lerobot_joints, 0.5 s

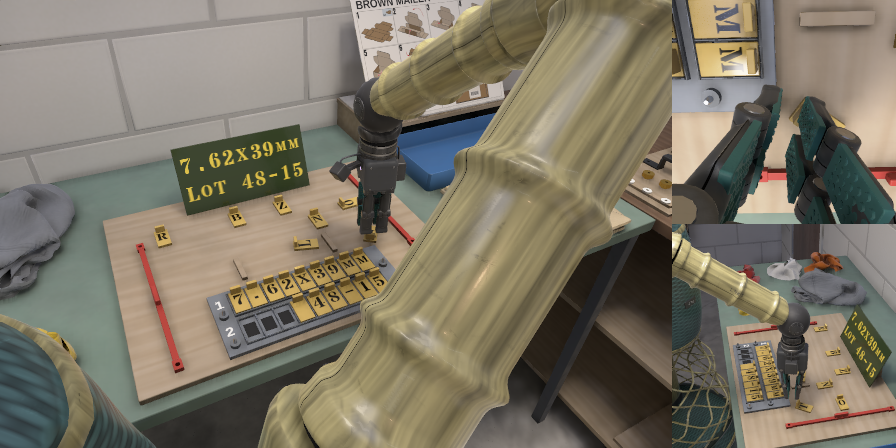R joints 142 27 25 106 -46 -53 107, 725 -223 76, 0 -1 -100, 94 35 0, 16. Torso joints 498. Base. Camera -9 -295 632, 78 15 -61, 21 -98 2
{"j1.pos": 141.6, "j2.pos": 26.6, "j3.pos": 24.5, "j4.pos": 106.2, "j5.pos": -46.4, "j6.pos": -53.4, "j7.pos": 106.7, "grip.pos": 14, "t1.pos": 498.1, "forward.pos": 0.0, "left.pos": 0.0, "turn_left.pos": 0.0}

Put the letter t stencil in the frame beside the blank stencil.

{"j1.pos": 141.4, "j2.pos": 24.0, "j3.pos": 21.2, "j4.pos": 103.7, "j5.pos": -42.0, "j6.pos": -51.4, "j7.pos": 119.9, "grip.pos": 14, "t1.pos": 497.7, "forward.pos": 0.0, "left.pos": 0.0, "turn_left.pos": 0.0}
